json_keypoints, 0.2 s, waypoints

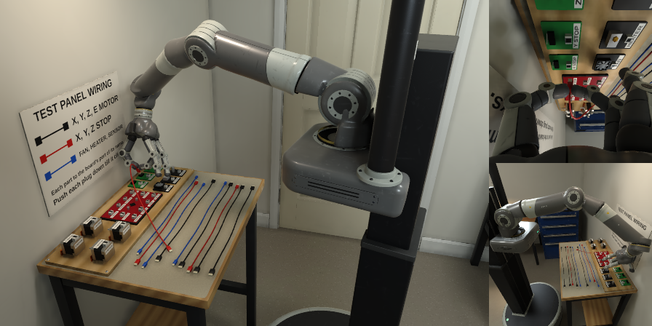R 735 42 77, -13 44 -89, -98 -19 5, 2, tips 0 -14 158, 30 95 176, 0 11 160, -30 94 177. Base. Camera -155 898 694, 43 -78 -45, -88 -48 -1
{"arm": {"points": [750.8, -11.1, 183.4, 746.2, 44.1, 76.3, 724.4, 39.8, 77.4], "thumb": [0.0, -14.4, 158.4], "index": [30.3, 94.9, 175.7], "middle": [0.0, 11.2, 160.4], "ring": [-30.3, 94.2, 176.7]}, "base": [0.0, 0.0, 0.000]}

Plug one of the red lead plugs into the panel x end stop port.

{"arm": {"points": [752.0, -11.7, 167.7, 747.2, 46.6, 62.5, 727.0, 42.8, 63.3], "thumb": [0.0, -2.5, 150.3], "index": [30.3, 94.7, 175.8], "middle": [0.0, -6.8, 148.4]}}
